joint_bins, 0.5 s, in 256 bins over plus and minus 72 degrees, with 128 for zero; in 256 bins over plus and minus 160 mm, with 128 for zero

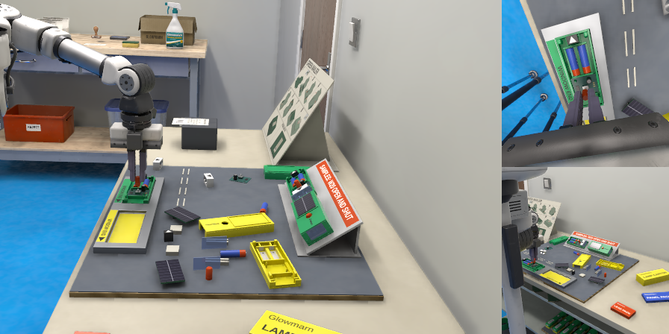R joints -108 103 98 136 86 76 -117, 491 220 894, 0 0 -100, 100 0 0, 11. Torso joints 649. Base. Camera 671 -965 1346, 6 94 -33, 100 -5 5

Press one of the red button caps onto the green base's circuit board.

129 127 130 128 130 127 128 0 128 128 128 128
